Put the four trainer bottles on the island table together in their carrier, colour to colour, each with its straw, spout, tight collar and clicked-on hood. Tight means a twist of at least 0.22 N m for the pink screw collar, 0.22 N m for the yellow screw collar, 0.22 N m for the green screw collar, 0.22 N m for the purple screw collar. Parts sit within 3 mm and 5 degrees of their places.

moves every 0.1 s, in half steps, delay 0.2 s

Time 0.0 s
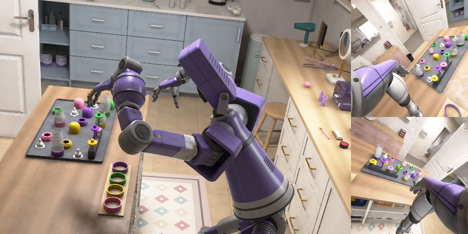C527 R512734735500600500409500540096t515488623i521606624m504606625r487607622e576713783 L452710661500600500591500460096t515512623i521394624m504394625r487393622e487698587

hold
R500494500 L500494500e494504507
R500480500e488502496 L502478499e485510517
R502462499501500502500e479500496 L502460499501500502500e480508525
R502450499e480486493 L500450500e482498529
R500450500e488474492 L500450500e487486527
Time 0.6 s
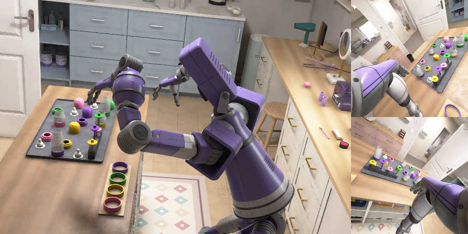C527 R513730735499600500409499540096t515488623i521606624m504606625r487607622e574712782 L452704661499600500591501460096t515512623i521394624m504394625r487393622e484699590

R500450500e492468492 L502450499e491480525
R500454500e497466493 L500456500e495480524
R498464501e501470493 L498466501e496484521
R498484501499500498500e505482496 L496486502499500498500e497498519
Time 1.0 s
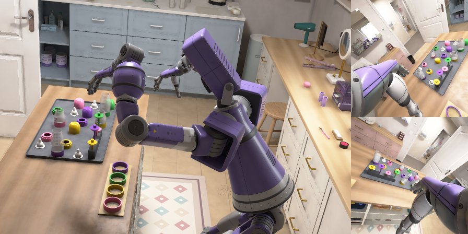C527 R513717735499600500409499540096t515488623i521606624m504606625r487607622e572706781 L452692661499600501591501460096t515512623i521394624m504394625r487393622e482695595

R498500501e501498497 L496500502e496510517
L498506501
hold
hold
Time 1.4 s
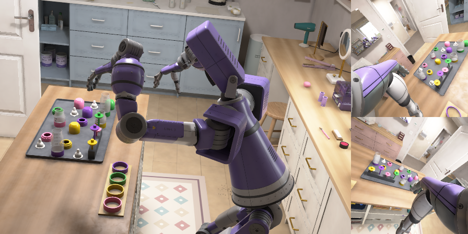C527 R512717735500600500409500540096t515488623i521606624m504606625r487607622e572704780 L452692661500600500591500460096t515512623i521394624m504394625r487393622e482696598

hold
B500499502
B502496508
B504492517
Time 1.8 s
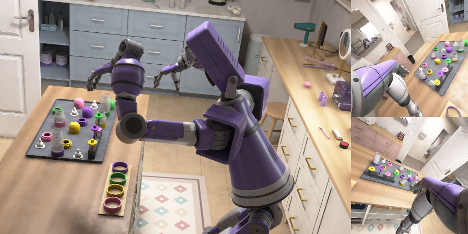C527 R512717735500600500408500540096t515488623i521606624m504606625r487607622e572704780 L452692661500600500592500460096t515512623i521394624m504394625r487393622e482696598

B507487527
B509483535
B511479545
B513475552
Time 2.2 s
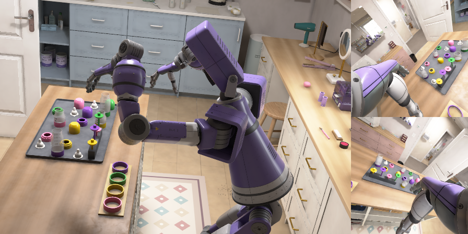C527 R506717734500600500406500533096t515488623i521606624m504606625r487607622e562704784 L452692656500600500594500467096t515512623i521394624m504394625r487393622e486696596

B515472560
B516469565
B518467570
B519466573
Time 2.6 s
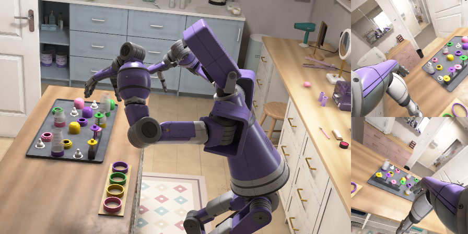C527 R492717732500600500401500516096t515488623i521606624m504606625r487607622e539704791 L452692646500600500599500483096t515512623i521394624m504394625r487393622e496696592

B520465576
B520464579
B520464577
B520464577
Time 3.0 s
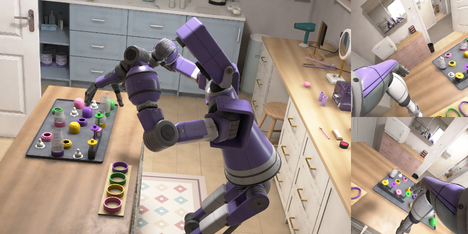C527 R475717725500600500400500494096t515488623i521606624m504606625r487607622e507704793 L455692632500600500600500506096t515512623i521394624m504394625r487393622e511696589

B519465575
B518467571
B517469565
B515471560
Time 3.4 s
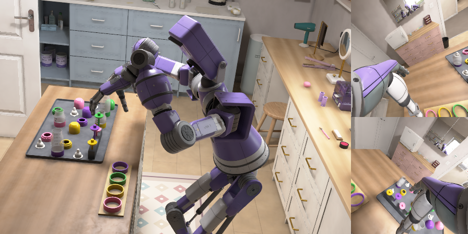C527 R460717715500600500404500472096t515488623i521606624m504606625r487607622e477704787 L462692619500600500596500528096t515512623i521394624m504394625r487393622e525696590

B513475553
B511479547
B510482539
B507486528
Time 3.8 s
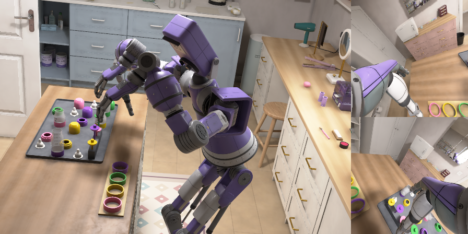C527 R451717705500600500410500456096t515488623i521606624m504606625r487607622e455704779 L468692611500600500590500544096t515512623i521394624m504394625r487393622e536696593

B505490519
B502496510
hold
hold
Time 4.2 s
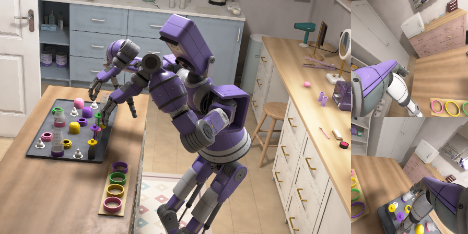C527 R447717701500600500413500450096t515488623i521606624m504606625r487607622e447704775 L471692608500600500587500550096t515512623i521394624m504394625r487393622e539696594

hold
hold
hold
hold
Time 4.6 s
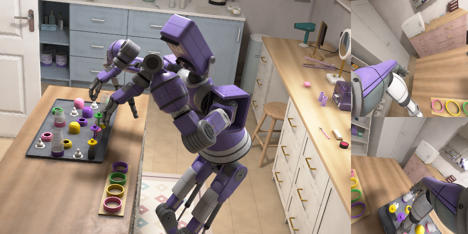C527 R448717700500600500413500450096t515488623i521606624m504606625r487607622e447704775 L471692608500600500587500550096t515512623i521394624m504394625r487393622e540696594

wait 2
Ri501500500r500489501
Ri502500500m501500500r500458494
Rm502500500r502436467
Ri502500500m502500500r503448447
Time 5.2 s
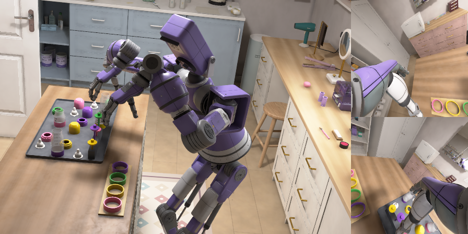C527 R448717700500600500413500450096t515488623i522605624m504606625r487600622e447704775 L471692608500600500587500550096t515512623i521394624m504394625r487393622e540696594

Rr502476456
Rr501496478
Rr500499493
Rr500500495
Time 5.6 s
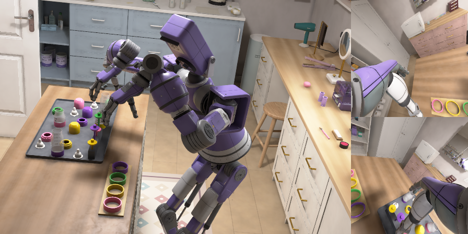C527 R448717700500600500413500450096t515488623i524605624m506606625r490540572e447704775 L471692608500600500587500550096t515512623i521394624m504394625r487393622e540696594

hold
Li501500500r500511501
Li502500500m501500500r500542494
Lm502500500r502564467
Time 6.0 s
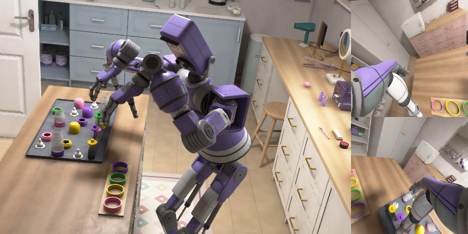C527 R448717700500600500413500450096t515488623i524605624m506606625r490540566e447704775 L471692608500600500587500550096t515512623i521394624m504394625r487393622e540696594

Li502500500r503552448
Lr503525455
Lr501504475
hold
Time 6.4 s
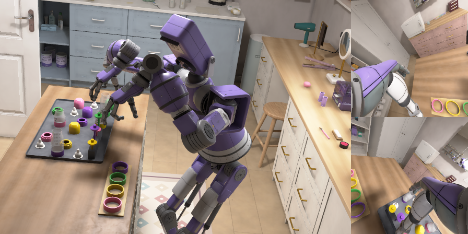C527 R448717700500600500413500450096t515488623i524605624m506606625r490540566e447704775 L471692608500600500587500550096t515512623i523395624m506394625r490460582e540696594

Lr500499496
R502500499
R505504496498500494500
R511508489493500488500
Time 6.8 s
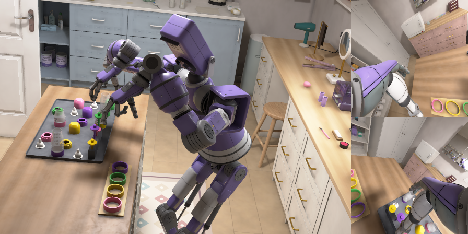C527 R448717700500600500413500450096t515488623i524605624m506606625r490540566e447704775 L471692608500600500587500550096t515512623i524395624m506394625r490460567e540696594

R519512483490502480500e501506502
R531516474486502471500e501508502
R539518469482504462500e502512504
R548516465479508450500e501518502
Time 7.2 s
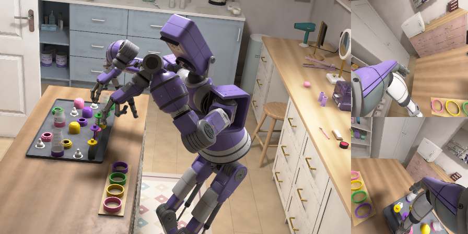C527 R451719697511599494413507451096t515488623i524605624m506606625r490540566e447706775 L471692608500600500587500550096t515512623i524395624m506394625r490459566e540696594

R556510462477510440500e502520504
R563500459475514430500e502522506
R567488457475520419500e505524507
R567474457478526410500e506528508
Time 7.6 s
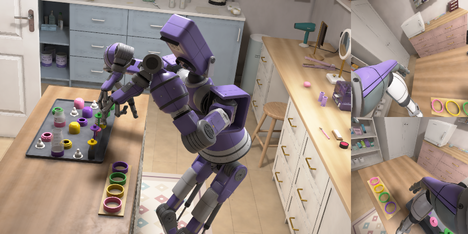C527 R464721688547585477418533453096t515488623i524605624m506606625r490540566e447710776 L471692608500600500587500550096t515512623i524395624m506394625r490459566e540696594

R558456457481530397500e506528510
R543438458485534385500e508532510
R520424459492538376500e508534510
R492412460498542364500e511534511
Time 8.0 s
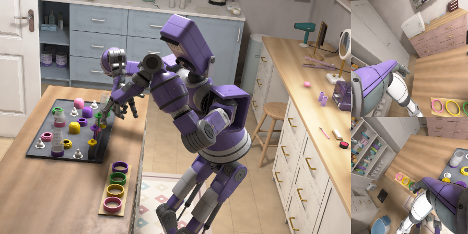C527 R479712678583531454449575459096t515488623i524605624m506606625r490540566e448716777 L471692608500600500587500550096t515512623i524395624m506394625r490459566e540696594

R457412464505542355500e512534514
R417420467509540345500e514536514
R383442473512536341500e515538511
R353468481514534336500e516534513
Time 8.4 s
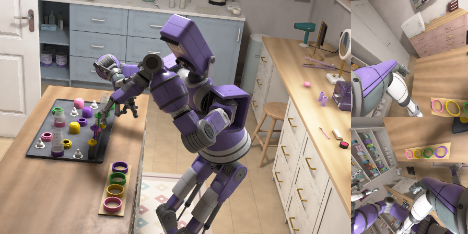C527 R473690668553453429530588464096t515488623i524605624m506606625r490540566e451723779 L471692608500600500587500550096t515512623i524395624m506394625r490459566e540696594

R328498487514532330500e514530512
R324522493509532338500e509520505
R328538493505534351500e501508497
R351544495502534374500e494492490
